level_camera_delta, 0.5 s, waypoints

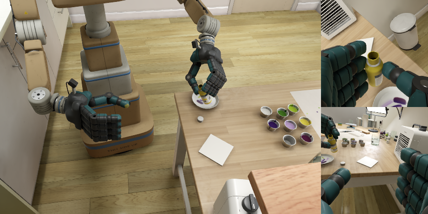R -131 650 510, 99 8 -15, -14 -13 -98, 89, tips 0 -59 181, 43 56 183, 14 56 183, -14 56 183, -43 56 183. L 183 688 677, -9 53 -85, -82 44 36, 25, tips 0 26 179, 43 -25 183, 14 -25 183, -14 -25 183, -43 -24 183. Camera 818, 1 76 64, 100 -2 0

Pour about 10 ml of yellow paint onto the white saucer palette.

R466498504500500500501t500499499i500500500m500500500r500500500l500500500 L555550564515513449485t500478492i500510497m500512496r500512496l500510497
